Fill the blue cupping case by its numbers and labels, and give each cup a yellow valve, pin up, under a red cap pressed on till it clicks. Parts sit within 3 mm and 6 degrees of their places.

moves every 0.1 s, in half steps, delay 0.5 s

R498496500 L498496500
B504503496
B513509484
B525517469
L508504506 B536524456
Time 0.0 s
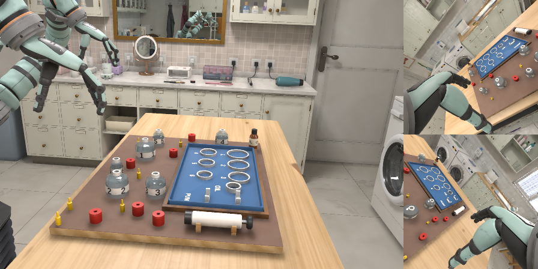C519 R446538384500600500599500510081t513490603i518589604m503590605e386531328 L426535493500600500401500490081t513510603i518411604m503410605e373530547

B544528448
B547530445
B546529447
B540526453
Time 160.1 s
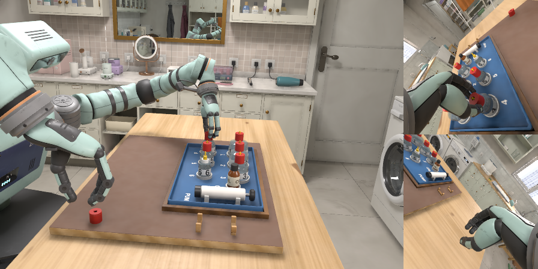C519 R460560351500600500600500507017t512525604i518554605m503554605e375547324 L509582487500600500462500593025t512480605i518442605m503444606e451567554

L496520504
L498528502
L498528502
hold
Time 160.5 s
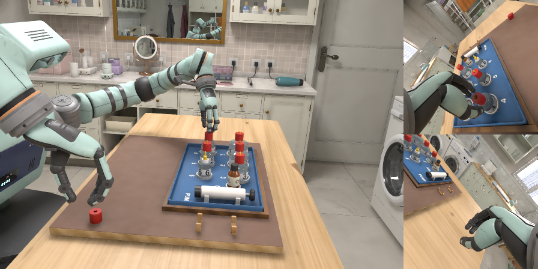C519 R460560351500600500600500507017t512525604i518554605m503554605e375547324 L507579491500600500462500593031t512483604i518439605m503439606e449565556

hold
Lm501499501
R500496504t500497500i500503500m500503500 L500522504
R497502514500496500500t500491500i500508500m500509500 L500510504506500503500i500498502m502499502
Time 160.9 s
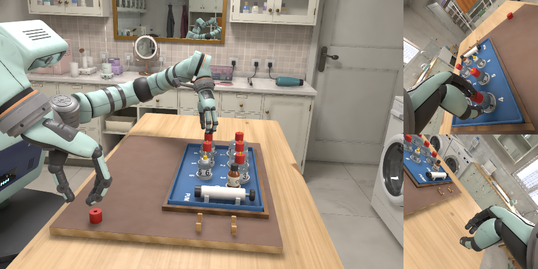C519 R460560351500600500600500507017t512525604i518554605m503554605e375546324 L506580491501600498462502592031t512483604i517440605m503439604e448567557

R495510529500492500500i500508500 L499494506
R489520551500488500500i500506500 L493472515504492502500i500498501m501499502
R480530570500484500500 L486452523502484500500
R473536579500480500500 L474446541502476500500i500501499m499500499
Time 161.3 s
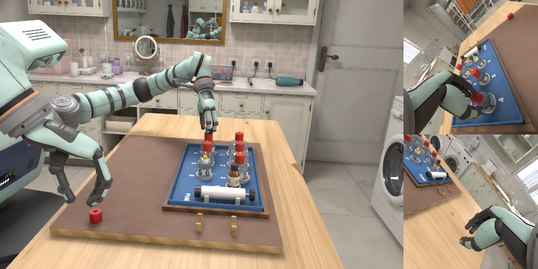C519 R460560351500600500600500507017t512525604i518554605m503554605e375546324 L506580491501600497462503592030t512483604i518440604m503440604e448567557

R473540581500478500500 L465454556502468500500
R476542583502478500500 L462462566500466500500
R478544582502478500500 L462468568500468500500
R480546582500478500500 L462472568500468502500
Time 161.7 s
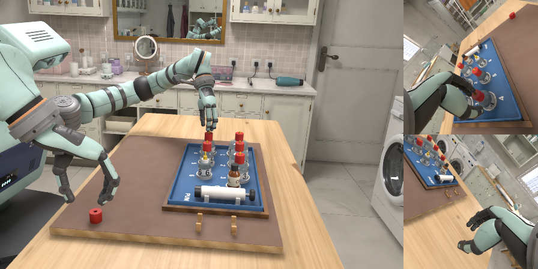C519 R459565359500600500599500514034t512517604i518562605m503563605e375547324 L506577493500600499458501591032t512483604i518438606m504438606e448565557

R479550578502478502500e531488509 L462474568500466502500
R480552570502480502500 L462476568500466500500
R482552562502482500500 L460476568500468500500
R486544542502486500500 L462478566500468502500
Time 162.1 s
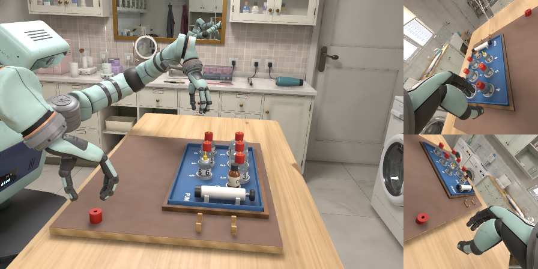C519 R453575379500600500595500532034t512516604i518563605m503563605e376547324 L498567507501600500436501577031t512483604i518439605m504438605e435558567

R492530519502490500500 L466482561500470502500
R496516504 L474490545502478500500
R498504500 L481496528502486500500
L491498513
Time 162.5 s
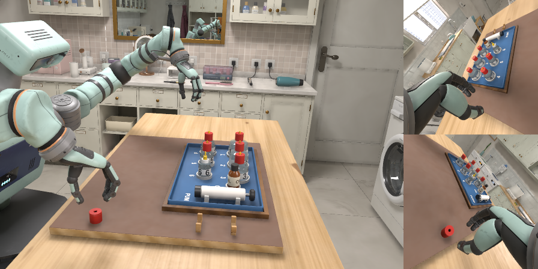C519 R449587395500600500589500546035t512516604i518563605m503563605e383545326 L490562522501600499418501558031t512483604i518439605m503438605e419553574

hold
hold
hold
hold
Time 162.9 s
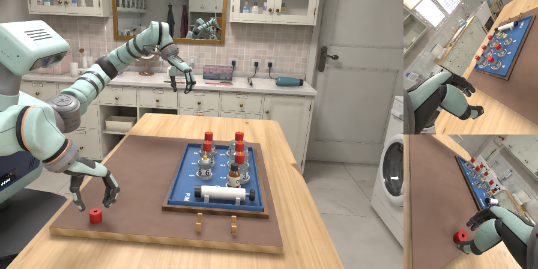C519 R449592398500600500587500549035t512516604i518563605m503563605e385546326 L484560533500600500409500543031t512483604i518439605m503438605e408551577

hold
hold
L498498498
hold
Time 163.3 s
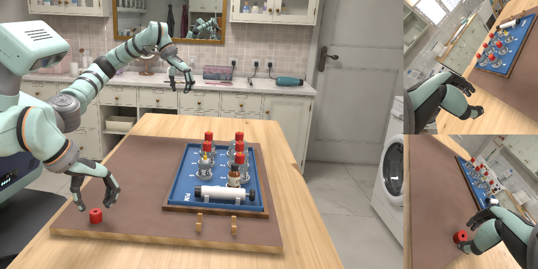C519 R449592398500600500587500549035t512516604i518563605m503563605e385546326 L484560533500600500409500542031t512483604i518439605m503438605e408550577

hold
R498512500t501503500i500497500m500498500
R498526500t501506500i500495500m500496500
R498524498i500495500m500496500
R498514498t500504500i500495500m500496500
Rt500504500i500495500m500496500
Ri500495500m500496500
Rt500499500i500499500m500496500 L496496500500498500500
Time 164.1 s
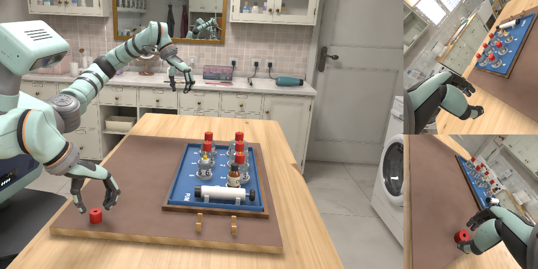C519 R449595398500600500587500549030t513518604i518561605m503561605e385547326 L484560533500600500409500542031t512483604i518439605m503438605e408550577

R498496500m500496501
R500484500m500496501
R507470505t500503500i500497500m500500499
R524460524t500509499i500494499m500500499
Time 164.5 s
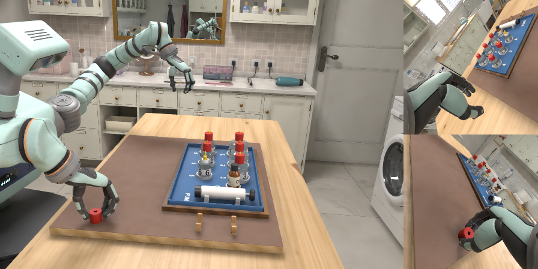C519 R449597398500600501587500549021t513522605i518556606m503556605e386547325 L484560533500600500409500542031t512483604i518439605m503438605e408550577

R546454544t501511497i500493498m500499498e564464538
R562456557t501510498m500498499
R566462562m500497499
R568466566500500498500t501510497i499493498m500496499
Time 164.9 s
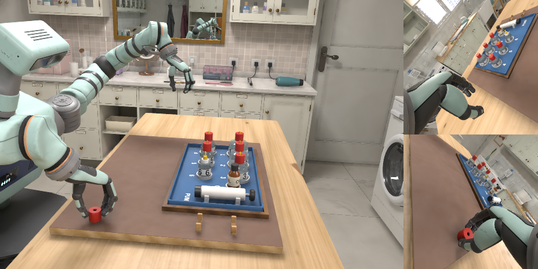C519 R450594398500600501587500549022t513520605i518555606m503554606e386546326 L484560533500600500409500541031t512483604i518439605m503438605e407550577

R570470566t501512497i499492498
R570472564
R570472564 L498498498
R570470564
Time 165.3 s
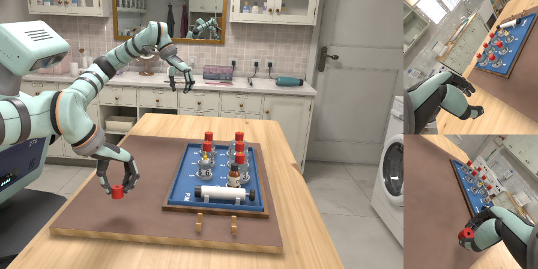C519 R460586408499600500587501549019t513523604i518554605m503554605e397540333 L484560533500600500409500541031t512483604i518439605m503438605e408551577

R570472564
R572474566
R572476566e550508588
R568484562e544512588
